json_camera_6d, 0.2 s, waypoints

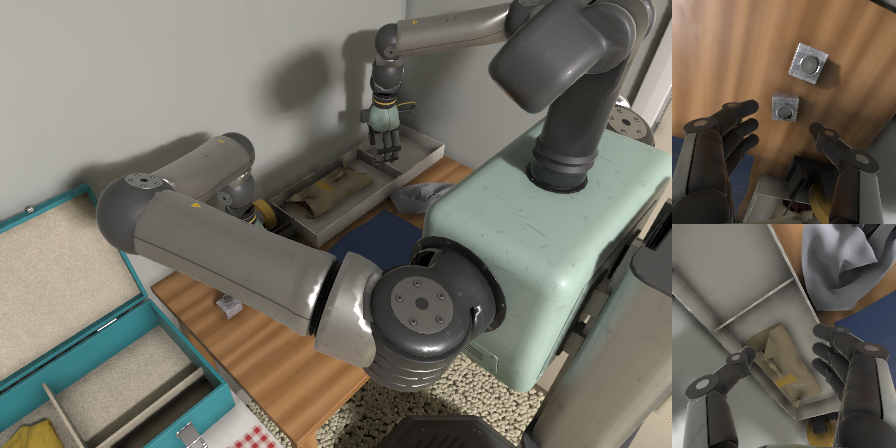R 114 -199 1299, -2 68 74, 31 70 -64, 65, tips 0 -42 145, 23 41 146, 0 41 146, -23 41 146. L -182 101 1064, 3 73 69, -86 -33 39, 59, tips 0 39 145, 23 -37 147, 0 -38 147, -23 -38 147. Base. Camera 886, -3 -72 -69
{"right": {"position": [0.114, -0.199, 1.299], "rotation": [0.951, -0.212, 0.227, 0.310, 0.705, -0.638], "gripper": 0.065, "thumb": [0.000, -0.042, 0.145], "index": [0.023, 0.041, 0.146], "middle": [0.000, 0.041, 0.146], "ring": [-0.023, 0.041, 0.146]}, "left": {"position": [-0.182, 0.101, 1.064], "rotation": [-0.512, 0.600, -0.615, -0.859, -0.333, 0.390], "gripper": 0.059, "thumb": [0.000, 0.039, 0.145], "index": [0.023, -0.037, 0.147], "middle": [0.000, -0.038, 0.147], "ring": [-0.023, -0.038, 0.147]}, "base": [0.000, 0.000, 0.000]}

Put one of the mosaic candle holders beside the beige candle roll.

{"right": {"position": [0.142, -0.219, 1.311], "rotation": [0.980, -0.145, 0.133, 0.197, 0.699, -0.688], "gripper": 0.063, "thumb": [0.000, -0.041, 0.145], "index": [0.023, 0.040, 0.146], "middle": [0.000, 0.041, 0.146], "ring": [-0.023, 0.041, 0.146]}, "left": {"position": [-0.180, 0.099, 1.069], "rotation": [-0.512, 0.601, -0.614, -0.858, -0.335, 0.389], "gripper": 0.059, "thumb": [0.000, 0.039, 0.145], "index": [0.023, -0.037, 0.147], "middle": [0.000, -0.038, 0.147], "ring": [-0.023, -0.037, 0.147]}, "base": [0.000, 0.000, 0.000]}
